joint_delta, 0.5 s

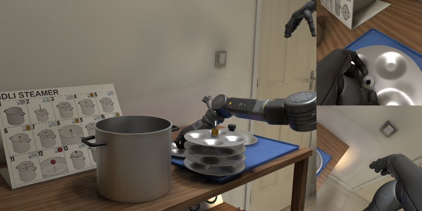R joints 116 4 -61 81 72 -115 70, 434 40 460, 0 0 -100, 100 0 0, 96, tips 15 -12 123, 21 106 124, 4 106 125, -13 107 122, -28 104 102. L joints 51 54 -52 68 32 -62 94, 594 537 14, 32 -12 -94, -34 -94 0, 19, tips 17 -23 106, 17 -71 108, 7 -43 74, -10 -40 66, -22 -39 59. Torso joints 316. Base. Camera -234 1372 403, 76 -63 -18, -64 -77 0

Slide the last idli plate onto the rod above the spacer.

R500498499497499501498500 L499498499495500502499484t501488500i502511500m500500499r500500500l500500499 B500500500
